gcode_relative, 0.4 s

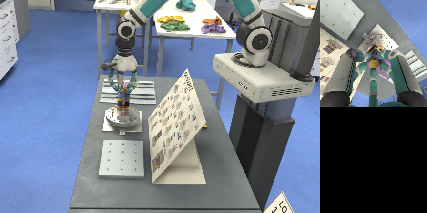R 575 -104 192, 0 -1 -100, -50 -87 1, 36, tips 0 -26 147, 25 -8 146, 16 21 147, -15 21 146, -25 -8 146. Base. Camera 911 1027 793, -35 -79 -50, -93 37 8

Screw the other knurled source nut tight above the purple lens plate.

G91 G1 X-12.1 Y6.4 Z44.5 A0.1 B0.3 C9.8 S33.2
M100 (thumb) 0.0 1.4 0.8
M100 (index) -0.8 0.0 0.1
M100 (middle) -1.5 -0.7 -0.3
M100 (ring) 1.3 -0.1 0.1
M100 (little) 0.6 0.2 -0.6
